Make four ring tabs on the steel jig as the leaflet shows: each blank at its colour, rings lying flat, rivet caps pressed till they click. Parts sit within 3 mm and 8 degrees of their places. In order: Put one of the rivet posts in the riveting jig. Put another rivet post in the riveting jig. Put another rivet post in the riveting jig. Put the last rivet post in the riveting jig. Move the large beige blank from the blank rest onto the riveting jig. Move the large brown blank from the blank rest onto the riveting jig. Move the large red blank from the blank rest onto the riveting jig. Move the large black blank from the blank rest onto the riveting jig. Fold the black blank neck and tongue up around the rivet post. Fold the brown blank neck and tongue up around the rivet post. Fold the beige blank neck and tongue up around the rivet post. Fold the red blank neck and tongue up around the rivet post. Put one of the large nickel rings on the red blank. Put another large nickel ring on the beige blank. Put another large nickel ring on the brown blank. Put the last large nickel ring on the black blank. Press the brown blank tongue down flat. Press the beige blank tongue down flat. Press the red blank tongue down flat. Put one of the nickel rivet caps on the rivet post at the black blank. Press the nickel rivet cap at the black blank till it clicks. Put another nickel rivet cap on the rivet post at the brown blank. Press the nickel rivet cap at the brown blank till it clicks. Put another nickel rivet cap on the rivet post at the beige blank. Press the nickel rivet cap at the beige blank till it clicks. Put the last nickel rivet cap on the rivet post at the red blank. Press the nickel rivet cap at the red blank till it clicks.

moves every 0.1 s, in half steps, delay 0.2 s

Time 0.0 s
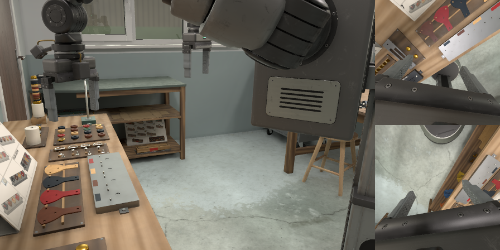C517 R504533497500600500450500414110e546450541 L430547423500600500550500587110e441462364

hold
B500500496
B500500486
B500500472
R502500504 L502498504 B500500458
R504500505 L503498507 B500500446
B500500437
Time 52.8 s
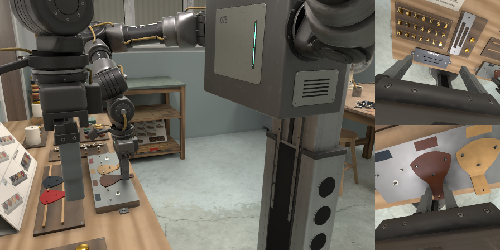C517 R448608463500600500464500593026e421507508 L458547341500600500461500592110e511462315

hold
hold
hold
R502498501506500487500
R502498501512500474500
R500496500513500465500
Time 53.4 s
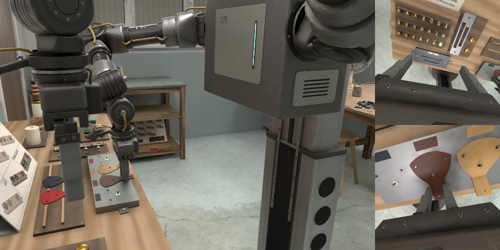C517 R448609463500600500464500593026e421508508 L458547341500600500461500592110e511462315

R500496500513500465500
R500496500513500465500
R500496500513500465500
R500496500513500465500
R500496500514500466500
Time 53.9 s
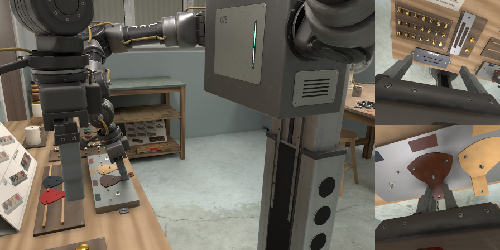C517 R449608463527596510464500593026e421507506 L458547341500600500461500592110e511462315

R498496499514500466500e503508447
R498496499514500466500
R500496500514500466500
R500496500513500468500
R500498500509500479500
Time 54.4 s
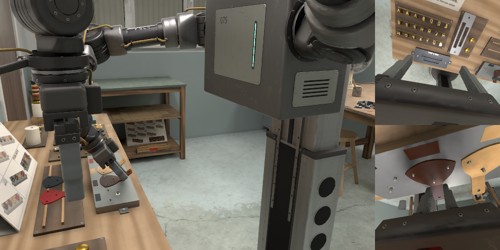C517 R448607463554582521464500593026e422510495 L458547341500600500461500592110e511462315

R500500500503500492500
hold
hold
R500500500
R500500500500500500516
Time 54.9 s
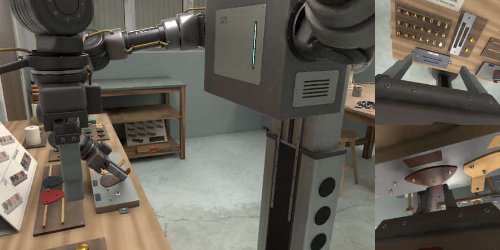C517 R448607463566571525464500593026e423513486 L458547341500600500461500592110e511462315

hold
hold
hold
R498496499499500502500
R488478497495500516500
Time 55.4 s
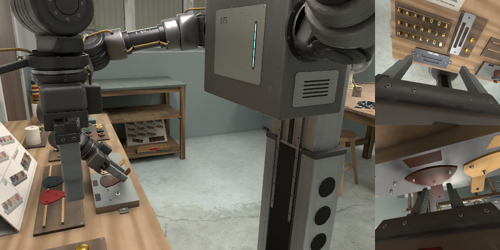C517 R448607463566571525464500593042e423513486 L458547341500600500461500592110e511462315

R476462489489500528500
R464466482487500532500
R460482474490502527500
R450492468490502527500
R442496460488500530500
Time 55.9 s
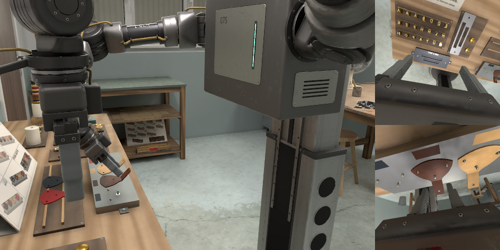C517 R444601461554582520464500593042e421506494 L458547341500600500461500592110e511462315

R439500458488500533500
R439502458487500535500
R441506459487500535500
R439510461487500535500
R441512462487500532500e498494492
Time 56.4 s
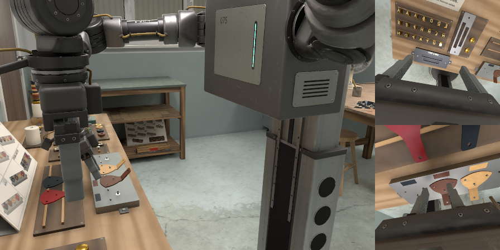C517 R430601452531594512465500594042e421501493 L458547341500600500461500592110e511462315

R444514462488500530500
R457512470491500525500
R471508482494500517500
R485504493496500509500
R493504496497500505500
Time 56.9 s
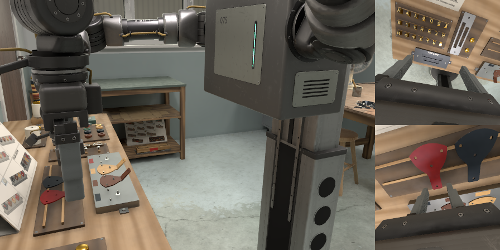C517 R416603443507600503465500594042e421500491 L458547341500600500461500592110e511462315

hold
hold
hold
R500512500
R501526503
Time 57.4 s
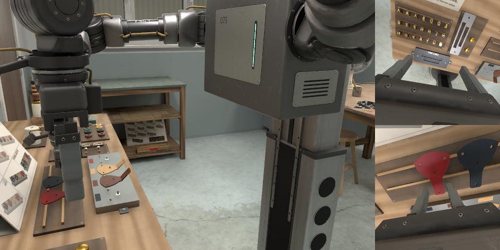C517 R413604441500600500465500594042e421500491 L458547341500600500461500592110e511462315

R501530503
R500524500
R500514500
hold
R500500500
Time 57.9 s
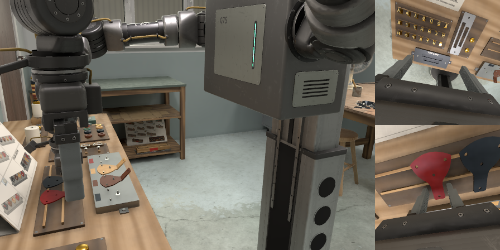C517 R413610441500600500465500594042e422504491 L458547341500600500461500592110e511462315

R500500500500500500460
R500500500500500500460
R500500500500500500460
R500500500500500500464
hold
hold
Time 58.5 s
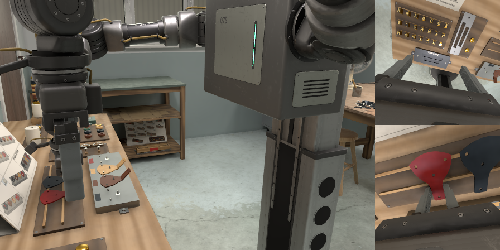C517 R413610441500600500465500594029e422505490 L458547341500600500461500592110e511462315

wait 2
R500494500
R500486500
R500476500
R502470504
R508470524
R515472550
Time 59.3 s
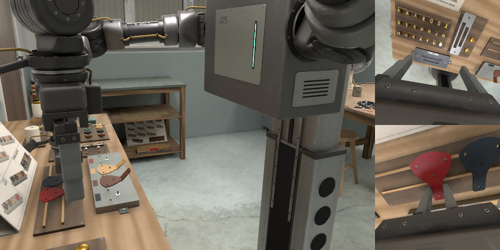C517 R413608441500600500465500594026e421503491 L458547341500600500461500592110e511462315

R524478577
R529484595e497478590
R531488603e503480595 Le500498500
R533492604
R533496604
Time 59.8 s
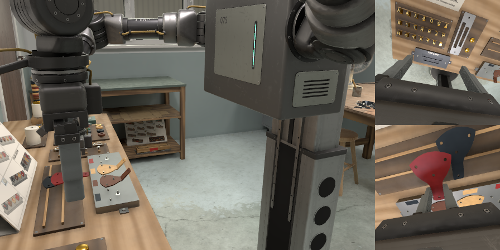C517 R418601455500600500465500594026e420498506 L458547341500600500461500592110e511462315

R533500604
R533504604e526514607
R533506604e536518611
R531510603
R528512597
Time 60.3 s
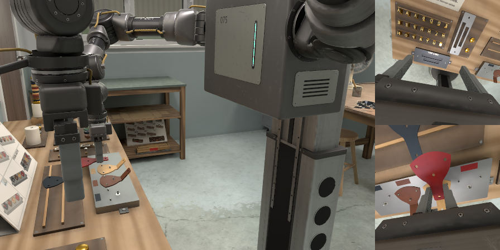C517 R426601481500600500465500594026e425497532 L458547341500600500461500592110e511462315

R523514575
R515510550
R509506527e519516529
R503504514e513516520
R501502506e506510509
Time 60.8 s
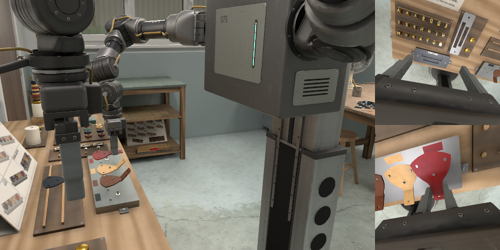C517 R432603503500600500465500594026e434500553 L458547341500600500461500592110e511462315

hold
hold
hold
R502508501
R502516501
R502518501
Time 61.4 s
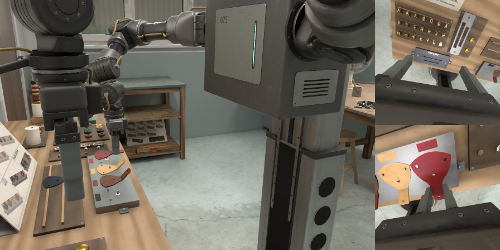C517 R433604504500600500465500594026e436502556 L458547341500600500461500592110e511462315

R500516500
R500512500
R500510500
R500506500
R500504500
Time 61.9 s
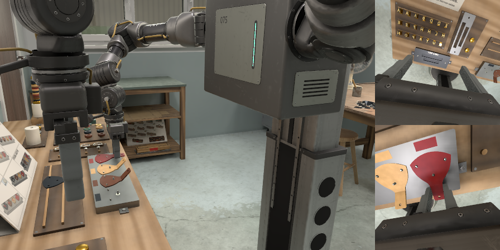C517 R433608505500600500465500594026e436504555 L458547341500600500461500592110e511462315

hold
hold
hold
R500498500506500487500
R500498500510500473500
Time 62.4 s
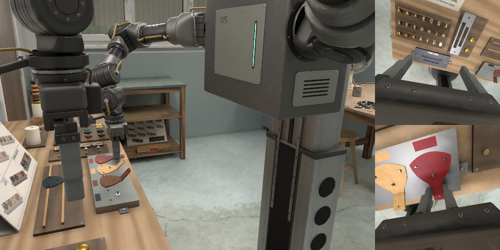C517 R433609505500600500465500594026e436505555 L458547341500600500461500592110e511462315

R500496500514500466500
R501496498514500466500
R500496500514500464500
R500496500514500464500
R500496500513500465500
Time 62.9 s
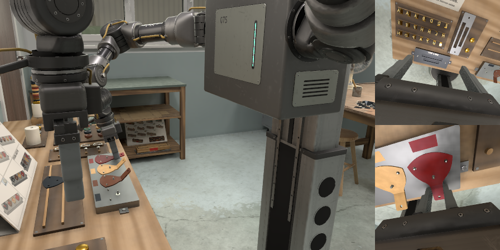C517 R433608504524597509465500594026e431504546 L458547341500600500461500592110e511462315

R500496500514500466500
R500496500514500466500
R500496500513498465500e477512409
R500496500514498464500e481514393
R498496499513500468500e487516391
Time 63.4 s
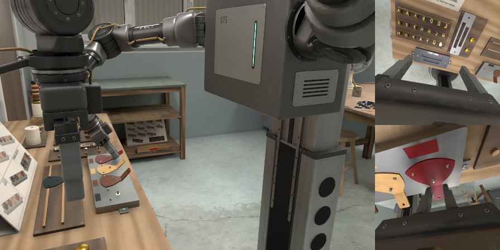C517 R433607505552583519465500594026e424507529 L458547341500600500461500592110e511462315

R498496499509500479500
R500498500
hold
hold
hold
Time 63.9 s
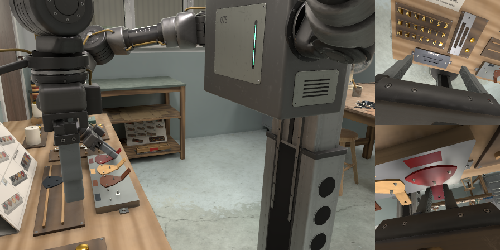C517 R432606504567570525465500594026e421511509 L458547341500600500461500592110e511462315

R500500500500500500516
hold
hold
hold
hold
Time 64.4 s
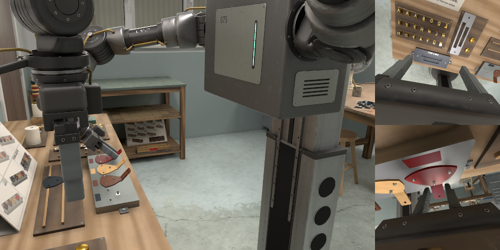C517 R432607504566571525465500594041e421511510 L458547341500600500461500592110e511462315

hold
R495488497497500508500
R483468494492500523500
R471462482488500533500
R467472462488500530500
R465486444489500528500
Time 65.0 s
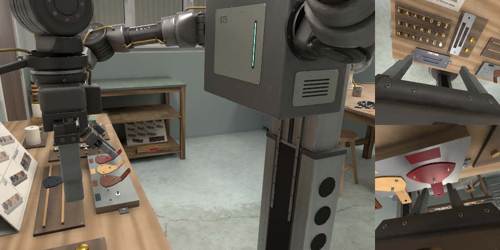C517 R431604504562575523465500593042e421506515 L458547341500600500461500592110e511462315

R458492428489500528500
R453496422487500532500
R453500422487500532500
R456504424488500533500
R454508423487500535500e495494478
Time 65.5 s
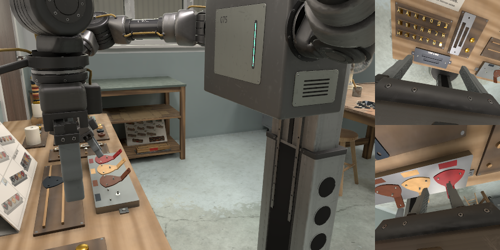C517 R421600489539591515464500593042e422499520 L458547341500600500461500592110e511462315

R454512423486500534500e497498479
R454516423486500534500
R463516436489502528500
R474512455491502521500
R484508473494500513500
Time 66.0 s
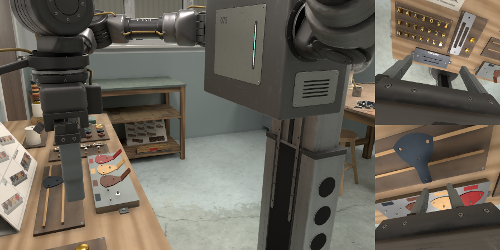C517 R409602470511599504464500593042e421498514 L458547341500600500461500592110e511462315

R490504486
hold
R498500499499500502500
R500500500
hold
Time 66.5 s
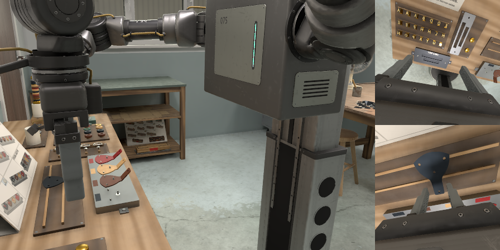C517 R405604463501600500465500594042e421500511 L458547341500600500461500592110e511462315

hold
R502514501
R502526501
R502530501
R500524500
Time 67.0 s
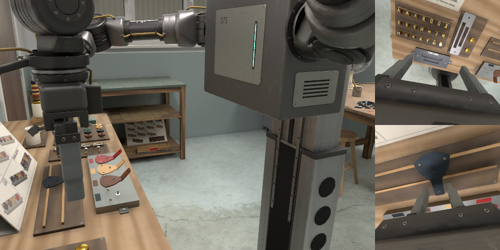C517 R405606463500600500465500594042e421501511 L458547341500600500461500592110e511462315

R500514500
hold
R500502500
R500500500500500500460
R500500500500500500460
R500500500500500500460
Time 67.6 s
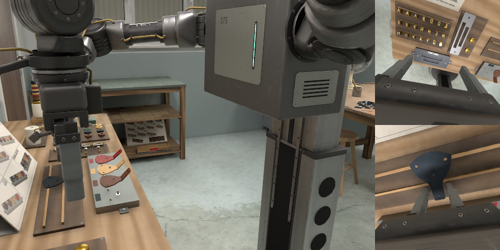C517 R405610463500600500465500594042e421504510 L458547341500600500461500592110e511462315

hold
hold
hold
R500500500500500500469
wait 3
R500494500
R500486500
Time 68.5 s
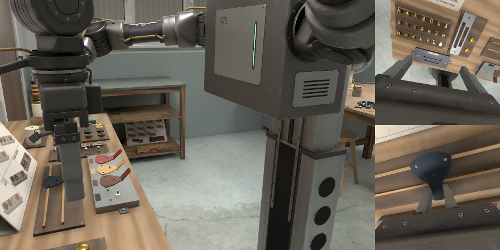C517 R405610463500600500465500594026e421504510 L458547341500600500461500592110e511462315

R500476500
R506470499
R525468490
R548472481
R573478471e498484484
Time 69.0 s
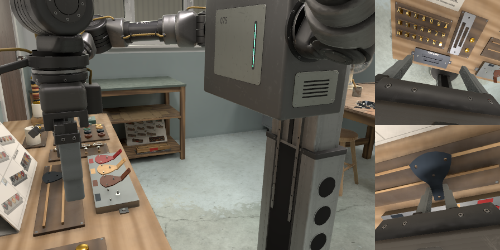C517 R406605463500600500465500594026e421502511 L458547341500600500461500592110e511462315

R590482463
R600488460
R603494459
R601500461
R599506461
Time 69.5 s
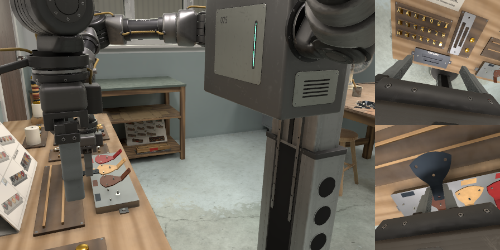C517 R426601454500600500465500594026e420499507 L458547341500600500461500592110e511462315

R600512460
R596514462
R574512469e512518434
R550508482e510506452
R527504491e507506474
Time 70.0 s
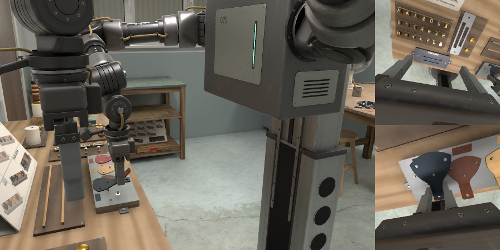C517 R451603445500600500465500594026e421504491 L458547341500600500461500592110e511462315

R512504496e503504488
R504502498e500500496
Re500502500
hold
hold
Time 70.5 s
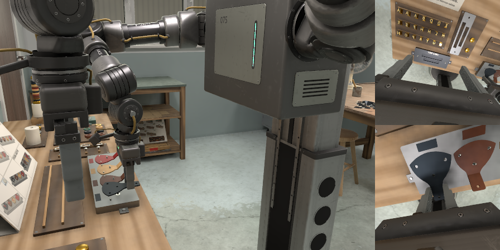C517 R456604443500600500465500594026e423505484 L458547341500600500461500592110e511462315

hold
R501508503
R501516503502498501500
R502518501
R501516498
R500512500
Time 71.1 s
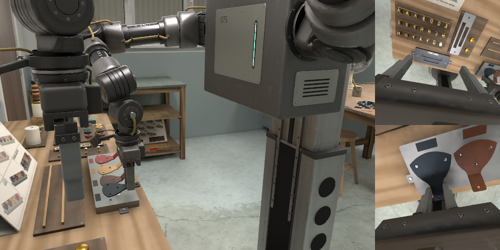C517 R456606443500600500465500593026e423507484 L458547341500600500461500592110e511462315

R500510500
R500506500
R500504500
R500502500
hold
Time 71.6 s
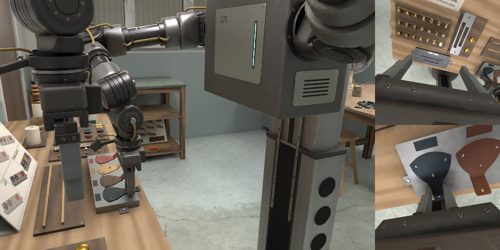C517 R456609443500600500464499593026e423509484 L458547341500600500461500592110e511462315

hold
R500498500504500486500
R500498500511500472500
R500496500514502464500
R500496500513502465500
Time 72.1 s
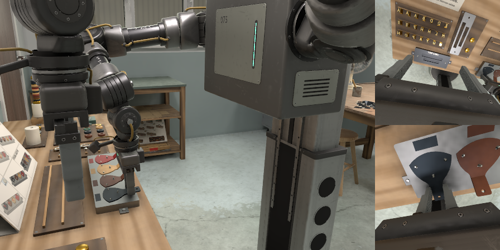C517 R456609443505600503464500593026e423509484 L458547341500600500461500592110e511462315

R500496500513500465500
R500496500513500465500
R500496500513500465500
R500496500513500465500
R500496500513500465500
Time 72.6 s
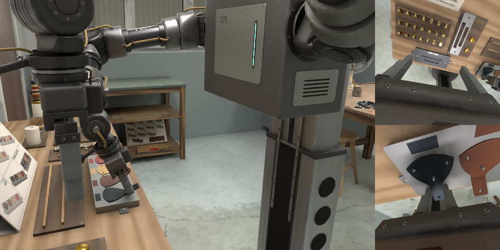C517 R456608443536592514465500593026e423511485 L458547341500600500461500592110e511462315

R500496500514500466500
R499498502514500466500
R498496499513500468500
R499498497509500479500
hold
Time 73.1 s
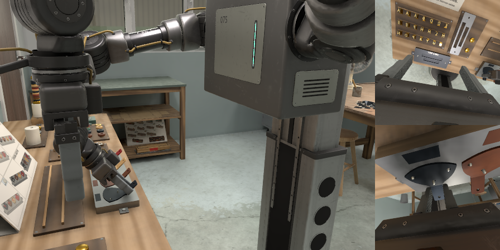C517 R456607443562575523465500594026e427514475 L458547341500600500461500592110e511462315

R502500501
hold
hold
R500500500500500500516
hold
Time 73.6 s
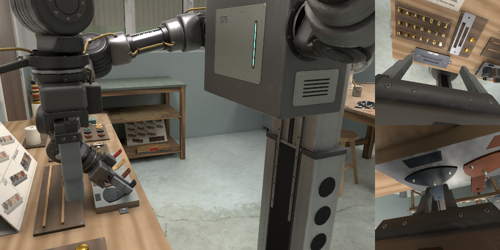C517 R456607442566571525464500593026e429516469 L458547341500600500461500592110e511462315

hold
hold
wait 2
R502500501497500508500
R501502503491500521500
R499502502488500530500
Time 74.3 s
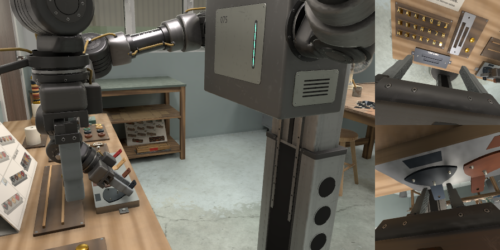C517 R456607442566571525464500593042e429516469 L458547341500600500461500592110e511462315

R500502500486500534500
R501500498487500535500
R501500498487500535500
R501500498486500536500e490480527
R500502500486500534500
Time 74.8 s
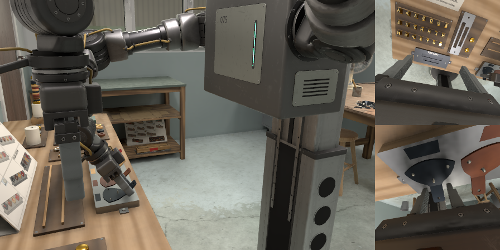C517 R456607443547586518464500593042e425513481 L458547341500600500461500592110e511462315

R500502500486500534500
R499502502487502535500
R502502501487500535500
R502502501487500535500
R501502498490500527500
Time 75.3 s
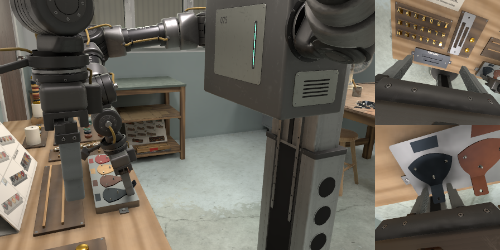C517 R456608442521597508465500593042e423510486 L458547341500600500461500592110e511462315

R500504500493500515500
R499506502
R499504502
hold
hold
